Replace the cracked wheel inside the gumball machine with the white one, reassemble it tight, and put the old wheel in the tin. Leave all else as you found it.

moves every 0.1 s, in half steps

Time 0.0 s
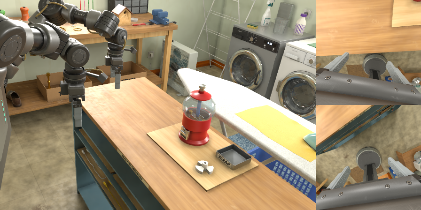C529 R443637463500600500529500404110e419553399 L462651562500600500529500404110e399577567

hold
R500498500 L500498500
R500492500e500492500 L500492500e500492500
R500482500e500482500 L500482500e500482500
R500474500e500472500 L500472500e500472500
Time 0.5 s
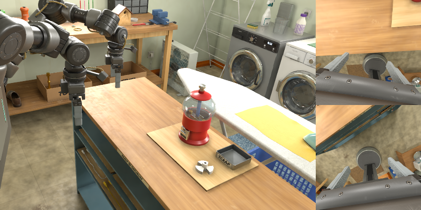C529 R444635463500600500529500404110e419551399 L462649562500600500529500404110e399575567

R499466498e500466500 L499466498e501466502
R499458498e500460500 L499458498e500460500
R500452500e497458500 L500452500e500456497
R500448500e494456499 L500448500e499454496
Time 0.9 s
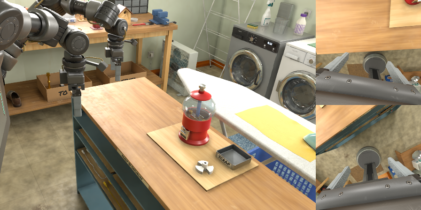C529 R443626463500600500529500404110e418542399 L462640562500600500529500404110e399567567

R500452500e497456500 L500452500e499456496
R500456500e500458500 L500456500e499456498
R500460500e500458500 L500460500e500458500
R500458500e500458500 L500458500e500458500
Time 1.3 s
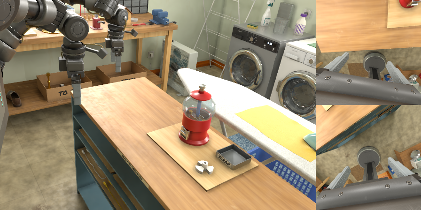C529 R444616463500600500529500404110e418533399 L462631562500600500529500404110e399557566

R499460498e503460500 L500460500e500460503
R497460500e500458500 L499458498e500460503
R500458500e498458501 L499458498e500458500
R500458500e500458500 L500458500e500458500
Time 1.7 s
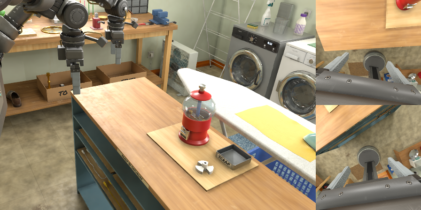C529 R443607463500600500529500404110e418524399 L462621562500600500529500404110e399549567

R500458500e500458500 L500458500e500458500
R500458500e500458500 L500458500e500458500
R500460500e501460502 L500460500e500458500
R500458500e500458500 L500458500e500458500
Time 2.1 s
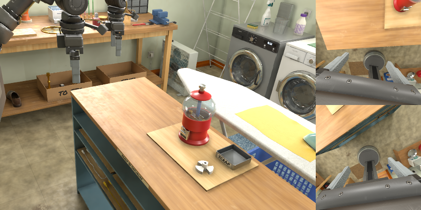C529 R443598463500600500529500404110e418515399 L462613562500600500529500404110e399540566

R500458500e500458500 L500458500e500458500
R500458500e500458500 L500458500e500458500
R499458498e500458500 L500458500e500458500
R500456500e500458500 L500456500e500458500
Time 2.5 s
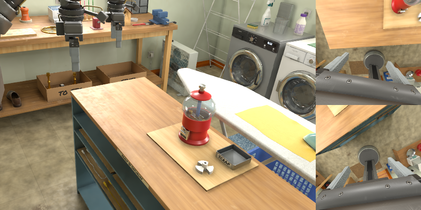C529 R443589463500600500529500404110e418506399 L463603562500600500529500404110e399530566

R500460500e503460500 L499460498e500460503
R500460500e500458500 L499458498e498458501
R499460498e500458500 L500460500e500458500
R499458498e500458500 L500460500e500458500
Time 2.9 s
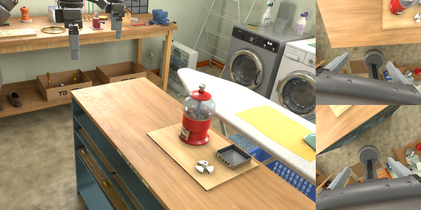C529 R443580463500600500529500404110e418497399 L462594562500600500529500404110e399521566

R500458500e500458500 L500458500e500458500
R500456500e500458500 L500456500e500458500
R500458500e500458500 L500458500e500458500
R500462500e503460500 L500462500e500460503
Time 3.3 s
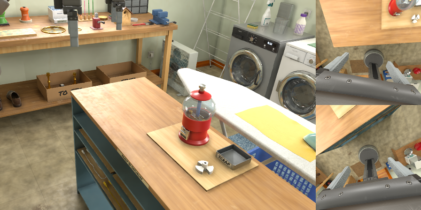C529 R443571463500600500529500404110e418488399 L463585562500600500529500404110e399512566

R500468500e506460501 L498466501e499462506
R500476500e506468501 L500476500e501470507
R500484500e503480500 L500484500e501482504
Le500492500
